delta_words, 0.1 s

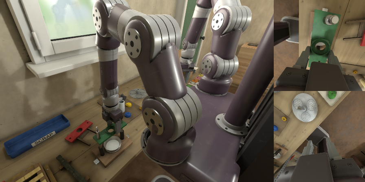R 283 393 742, 0 100 -1, 98 0 19, 42. L -109 516 475, 0 100 0, -73 1 68, 56. Base. Camera 666, 1 53 85, 100 -1 0

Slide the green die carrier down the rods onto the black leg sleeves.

R right 0 L down 25 tipaway 0 close 10 B500500500
